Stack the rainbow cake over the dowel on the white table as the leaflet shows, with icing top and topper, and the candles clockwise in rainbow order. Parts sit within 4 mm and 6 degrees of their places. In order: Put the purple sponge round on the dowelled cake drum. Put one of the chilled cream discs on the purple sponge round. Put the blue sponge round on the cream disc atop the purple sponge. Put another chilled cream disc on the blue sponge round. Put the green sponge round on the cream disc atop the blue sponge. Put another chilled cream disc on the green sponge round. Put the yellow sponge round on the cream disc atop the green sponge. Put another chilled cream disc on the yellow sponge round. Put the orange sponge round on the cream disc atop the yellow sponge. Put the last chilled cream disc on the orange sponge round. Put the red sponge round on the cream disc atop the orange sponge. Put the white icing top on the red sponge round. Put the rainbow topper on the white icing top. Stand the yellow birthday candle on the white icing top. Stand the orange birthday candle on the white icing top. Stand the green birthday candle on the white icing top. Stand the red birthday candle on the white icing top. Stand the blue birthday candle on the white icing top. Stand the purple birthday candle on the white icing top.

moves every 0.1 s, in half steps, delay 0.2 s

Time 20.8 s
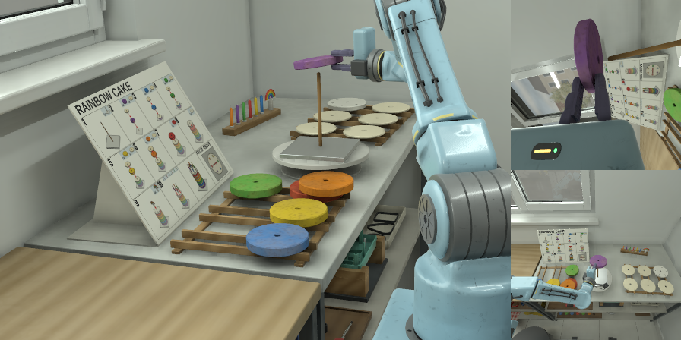C518 R541579667422504562503600498018e561537567

R499498497510500512500
R499500497511500510500
R503506499508500507500
R501514498
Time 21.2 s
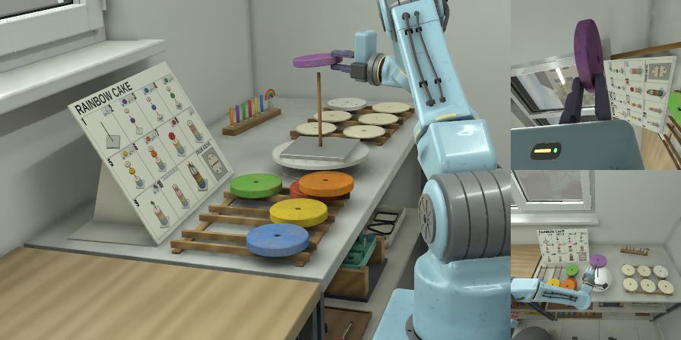C518 R541579667422493562495600506018e563539568

R498518499500500500500
R498524499
R500536500499500497500
R500550500497500497500
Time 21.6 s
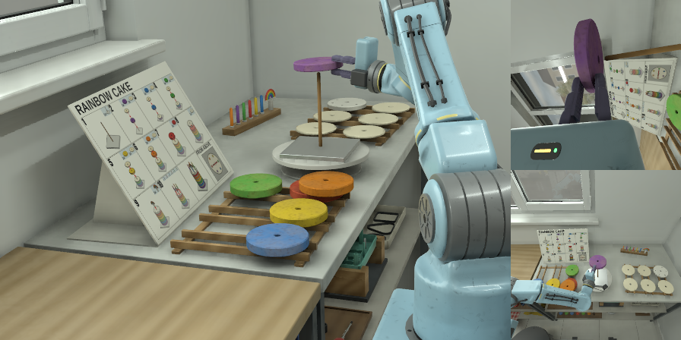C518 R541583667422492562495600506018e564541569

R500566500495500496500
R500578500495500496500
R502582501496500494500
R502582501496500494500
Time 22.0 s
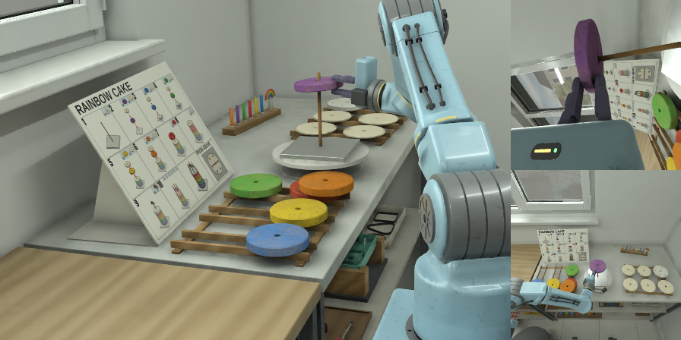C518 R541600666422497562498600502018e564547573

R500578500496500494500
R500576500
R500562500497500497500
R500548500497500497500
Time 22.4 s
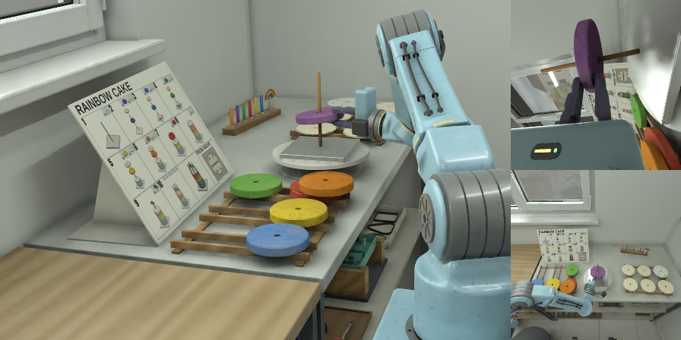C518 R541617667422502562502600500018e564557578

R500534500499500497500
R500522500499500497510
R500508500
hold
